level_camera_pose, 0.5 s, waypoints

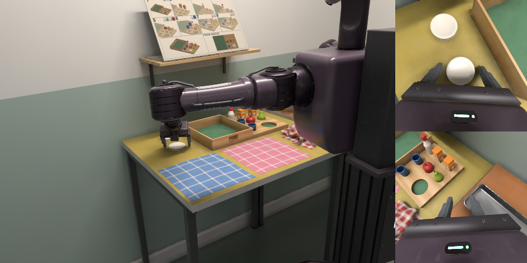R 424 421 1570, -63 76 12, 19 -1 98, 41. L -117 520 1250, 0 85 53, 100 0 -1, 90. Base. Camera 539, -2 35 94, 100 6 0
R606605643437576512519499598041 L471630563500585553600500499090 B500500500

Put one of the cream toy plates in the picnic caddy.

R606605643437576512519500598041 L471630563500585553600500499076
